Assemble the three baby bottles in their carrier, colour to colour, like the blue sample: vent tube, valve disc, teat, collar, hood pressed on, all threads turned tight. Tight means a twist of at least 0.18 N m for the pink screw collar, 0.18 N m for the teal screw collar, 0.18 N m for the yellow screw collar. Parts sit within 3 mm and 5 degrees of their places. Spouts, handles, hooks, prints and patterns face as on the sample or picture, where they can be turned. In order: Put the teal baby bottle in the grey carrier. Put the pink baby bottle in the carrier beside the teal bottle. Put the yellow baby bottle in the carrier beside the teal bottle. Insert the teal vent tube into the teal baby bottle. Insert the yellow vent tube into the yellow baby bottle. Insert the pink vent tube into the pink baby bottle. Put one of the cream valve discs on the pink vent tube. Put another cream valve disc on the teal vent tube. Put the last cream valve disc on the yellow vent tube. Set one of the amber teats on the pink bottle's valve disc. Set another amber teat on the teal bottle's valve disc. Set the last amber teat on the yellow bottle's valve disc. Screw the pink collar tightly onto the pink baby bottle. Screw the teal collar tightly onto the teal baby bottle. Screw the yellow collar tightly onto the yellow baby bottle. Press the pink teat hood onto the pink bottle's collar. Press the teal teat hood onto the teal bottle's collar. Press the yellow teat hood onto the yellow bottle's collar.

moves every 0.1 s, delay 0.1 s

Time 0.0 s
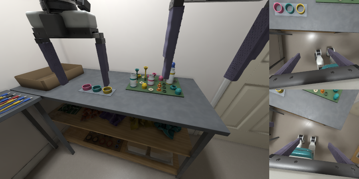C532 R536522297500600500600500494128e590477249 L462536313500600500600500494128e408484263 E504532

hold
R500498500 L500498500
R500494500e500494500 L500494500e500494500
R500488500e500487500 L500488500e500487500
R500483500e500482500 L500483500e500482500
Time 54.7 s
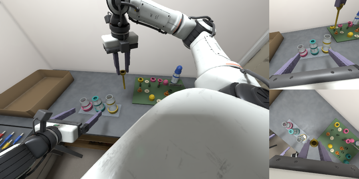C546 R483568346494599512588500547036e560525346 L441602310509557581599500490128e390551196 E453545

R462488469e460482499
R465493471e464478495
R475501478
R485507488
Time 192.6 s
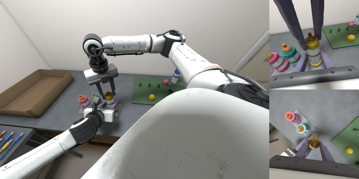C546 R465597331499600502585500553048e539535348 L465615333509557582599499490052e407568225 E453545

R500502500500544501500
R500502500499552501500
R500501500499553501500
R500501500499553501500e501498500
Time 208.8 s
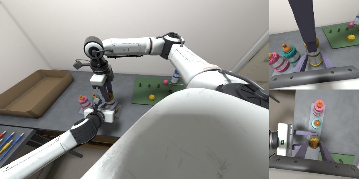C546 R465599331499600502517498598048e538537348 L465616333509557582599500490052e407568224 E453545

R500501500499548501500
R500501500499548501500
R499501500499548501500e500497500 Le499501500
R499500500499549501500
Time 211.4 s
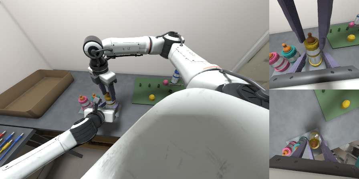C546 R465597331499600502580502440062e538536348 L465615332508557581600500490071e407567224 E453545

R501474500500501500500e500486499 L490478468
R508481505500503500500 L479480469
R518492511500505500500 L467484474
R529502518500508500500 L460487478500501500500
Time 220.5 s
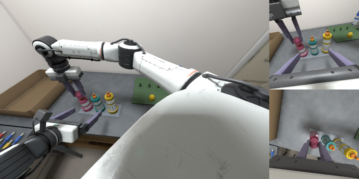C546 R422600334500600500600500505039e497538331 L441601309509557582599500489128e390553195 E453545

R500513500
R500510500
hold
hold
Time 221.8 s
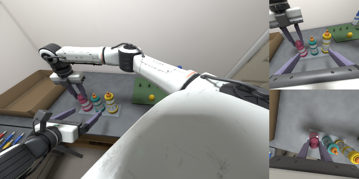C546 R421606335499600500600501505039e496542331 L441601310509557582599500489128e389553196 E453545

R501512500
R501506500
R500500500
R500495500
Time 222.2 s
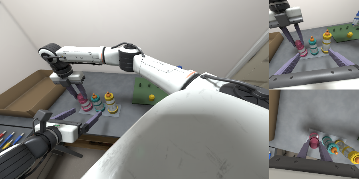C546 R421606335500600500600500505039e497541331 L441601310509557582599500489128e390553196 E453545

R500494499
R501495499
hold
hold
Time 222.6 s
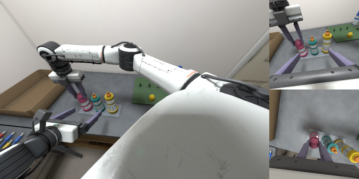C546 R422604335499600500600501505039e497540331 L441601310509557582599500489128e390553195 E453545

hold
R500503500
R500505500
hold
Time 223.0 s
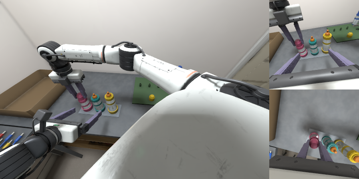C546 R422605335499600499600501505039e497541331 L441601310509557582599500489128e390553195 E453545

hold
hold
R501500500500500500516
hold
hold
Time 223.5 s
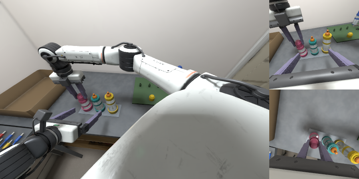C546 R422605335499600499600501505039e497541331 L441601310509557582599500489128e390553195 E453545

hold
hold
hold
hold
hold
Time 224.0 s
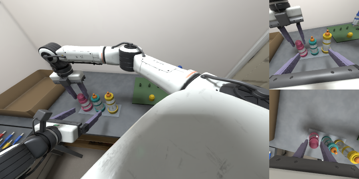C546 R422605335500600499600500505055e497541331 L441601310509557582599500489128e390553195 E453545

R499490500500500500505
R500479500
R505468501
R513465504
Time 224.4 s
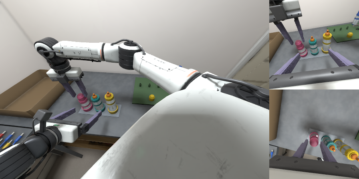C546 R422597335500600499600500505055e498537332 L441601310509557582599500489128e390553196 E453545

R527473509
R541487514
R549499517
R551506517
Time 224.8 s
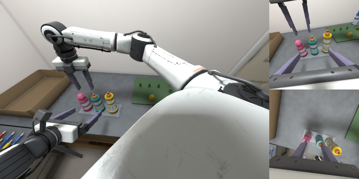C546 R438590340499600500600501505060e513535341 L441601309509557582599500489128e390553195 E453545

R552509514
R553510512
R554510509500500499500
R554509506
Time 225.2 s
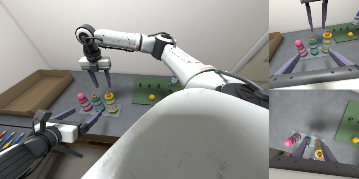C546 R461594346499600500600501505060e536538348 L441601309509557582599500489128e390553195 E453545

R554509504
R555510503
R555510502
R554509500
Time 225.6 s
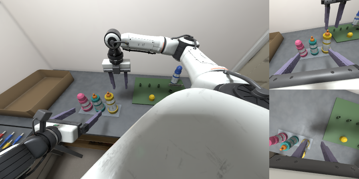C546 R485598348499600500600501505060e560540347 L441601309509557582599500489128e390553195 E453545

R554509499
R554509498
R554509498
R554509498
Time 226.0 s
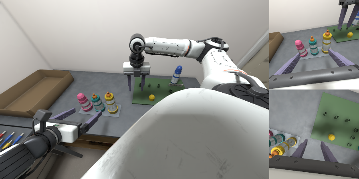C546 R509602347499600500600501505060e584539339 L441601310509557582599500489128e390553195 E453545

R554509497
R554509497e546493463
R554509497e541494460
R554509497e538495456
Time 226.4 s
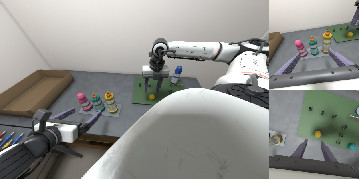C546 R532605346499600500600501505060e604536323 L441601309509557582599500489128e390553195 E453545

R554508498
R554509497
R554509497
R555509497
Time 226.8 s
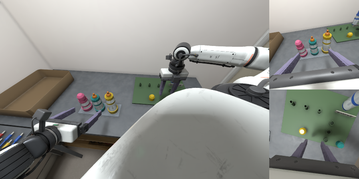C546 R553609345499600500600501505060e615533307 L441601310509557582599500489128e390552195 E453545

R555509497e514495457
R554509497e511497459
R552509498e508499464
R549509498
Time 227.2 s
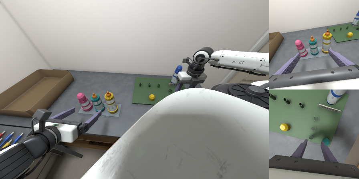C546 R577612344499600500600501505060e621530288 L441601310509557582599500489128e390552195 E453545

R537510498
R525510498
R512506500
hold
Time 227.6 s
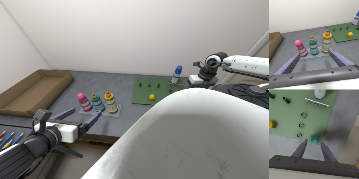C546 R591617344500600500600500505060e623530278 L441601309509557581599500489128e390553195 E453545

R500500500
hold
hold
R500506500501500500500
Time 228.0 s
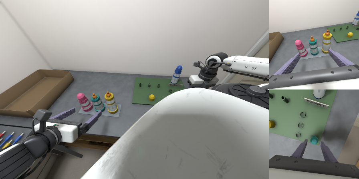C546 R592617344500600500600500505060e623530278 L441601310509557582599500489128e390553195 E453545

R500513500
R500519500
R500522500e500507505
R500519500
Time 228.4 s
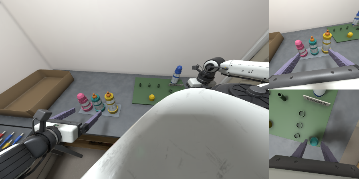C546 R592623344500600501600500505060e623531279 L441601310509557582599500489128e390553196 E453545

R499513500
R500506500
hold
R500500500
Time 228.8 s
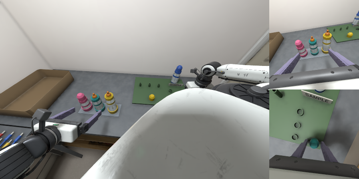C546 R592628344500600501600500505060e623532281 L441601310509557582599500489128e390552196 E453545

hold
R500500500500500500470
hold
hold
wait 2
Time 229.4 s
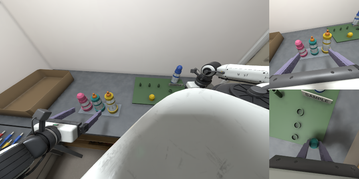C546 R592628344500600501600500505039e623532281 L441601310509557582599500489128e390552195 E453545

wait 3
R497494500
R492487500500499500500
R479482499500497500500
R466481498500496500500e499500509
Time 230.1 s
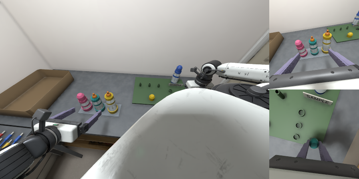C546 R589624344500600501600500506039e623531281 L441601310509557582599500489128e390552196 E453545

R457481497500496500500e498502516
R452482497500495500500e496501524
R450483497499495500500e494503531
R450483497499495501500
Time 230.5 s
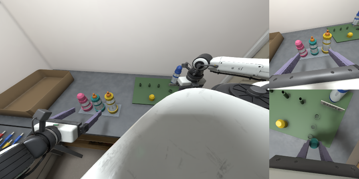C546 R570616342501600501599499513039e621532292 L441601310509557582599500489128e390553196 E453545

R450483497500495501500
R450483496500495501500
R450483497500495500500
R449483497499495500500
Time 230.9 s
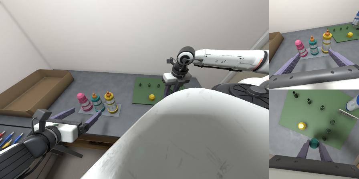C546 R548608340500600501598500520039e614534309 L441601310509557582599500490128e390553196 E453545

R449483497499495501500
R450483497500495501500
R450483497500495501500
R450483497500495501500
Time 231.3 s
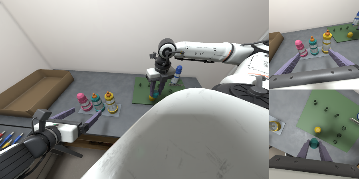C546 R526601339500600501596500528039e598537329 L441601310509557582599500490128e390552196 E453545

R450483497500495500500
R450483497500495500500e449499532 Le500499500
R449483497500495501500
R449483497500494501500
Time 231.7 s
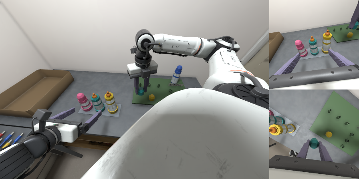C546 R504593337500600500594500535039e575537343 L441601309509557581599500490128e390552196 E453545

R450484496500494500500
R450483497501495500500
R450483497501495501500
R450483497500495501500e452489503
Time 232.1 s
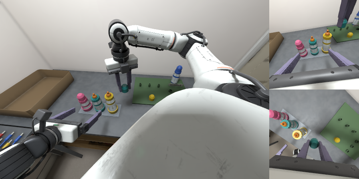C546 R485587336500600500591499542039e557536348 L441601310509557581599500490128e390552196 E453545

R450483497500495501500
R450485496500495501500e452484495
R449490496500495501500e453482491
R450498497501495501500
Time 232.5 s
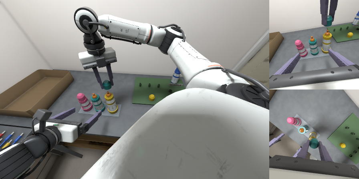C546 R460579334500600500587500549039e529528346 L441601310509557582599500490128e390553196 E453545

R459513498501496501500
R470525499500497501500
R484528500
R494523500500499501500
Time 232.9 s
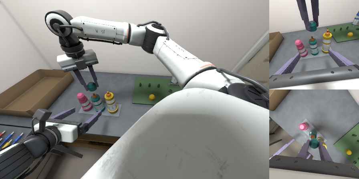C546 R445584333500600500584500554039e518529343 L441601310509557582599500490128e390552196 E453545

R499513500
hold
hold
hold
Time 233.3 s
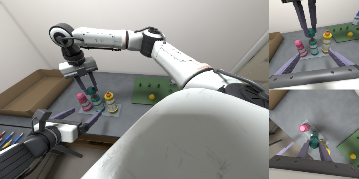C546 R443590332499600500584501554039e517532343 L441601310509557582599500489128e390552196 E453545

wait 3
R500507500
R501513500
R501517500501500501500
R500516500
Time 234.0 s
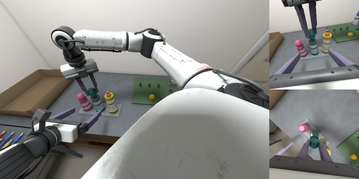C546 R443593332500600500584500554039e518534343 L441601310509557582599500489128e390552196 E453545

R500513500500500500500
R500510500
hold
hold
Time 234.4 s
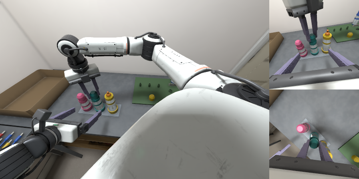C546 R443599333499600501584501554039e518536343 L441601310509557582599500489128e390552196 E453545

hold
R500504500
R500507500
R500510500
R500513500
R500516500
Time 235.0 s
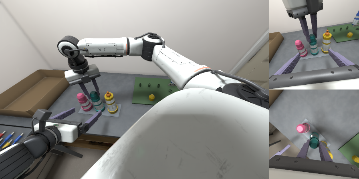C546 R443599333499600501584501554039e518537344 L441601310509557582599500489128e389552196 E453545

R500518500
R501519500
R500517500
R500512500
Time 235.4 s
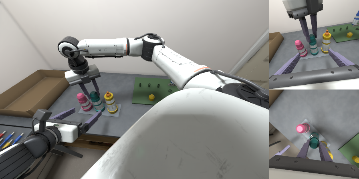C546 R443599333498600502584501554039e518537344 L441601310509557582599500489128e389553196 E453545

R500506500
R500500500
R500495500
R500494499
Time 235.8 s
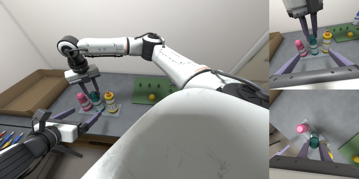C546 R443599333499600501584500554039e518536343 L441601309509557581599500489128e390552196 E453545

hold
R500498500
R500499500
hold
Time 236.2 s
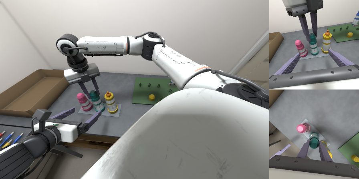C546 R443597333499600501584501554039e518536343 L441601310509557582599500489128e390552196 E453545

hold
R500502500
R500504500
R500504500
hold
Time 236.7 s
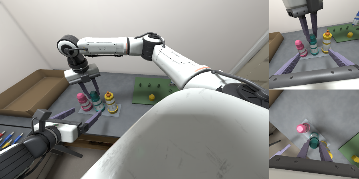C546 R443599333499600501584501554039e518536343 L441601309509557582599500489128e390552196 E453545

hold
hold
R500500500500500500516
hold
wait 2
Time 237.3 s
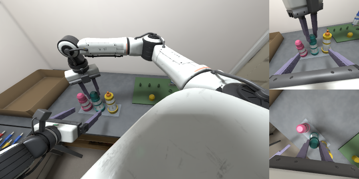C546 R443599333499600501584501554055e518536343 L441601310509557582599500489128e390552196 E453545

hold
hold
R500491500500500500505
R501481500
R504471501
